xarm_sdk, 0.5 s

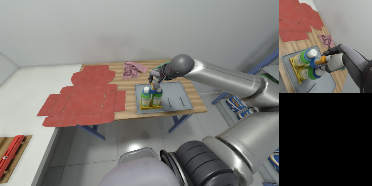R 414 -163 208, -2 1 -100, 97 25 -2, 20, tips 13 21 105, 20 54 105, 6 53 105, -9 36 47. Base. Camera 121 -19 573, 57 -14 -81, -23 -97 0
arm.set_servo_cartesian([413.9, -163.3, 208.4, -178.9, -1.1, 104.2])
arm.set_gripper_position(206)
arm.move_thumb(13.4, 21.1, 104.6)
arm.move_index(19.7, 53.6, 105.4)
arm.move_middle(5.6, 52.9, 105.3)
arm.move_ring(-9.1, 36.4, 46.7)
base.move(0.0, 0.0, 0.0)

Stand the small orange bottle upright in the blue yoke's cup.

arm.set_servo_cartesian([413.0, -164.6, 246.6, -178.9, -1.1, 104.2])
arm.set_gripper_position(398)
arm.move_thumb(13.1, 12.5, 104.7)
arm.move_index(19.7, 63.9, 105.5)
arm.move_middle(5.6, 64.1, 105.4)
arm.move_ring(-9.1, 35.4, 49.7)
base.move(-0.2, -0.1, 0.0)
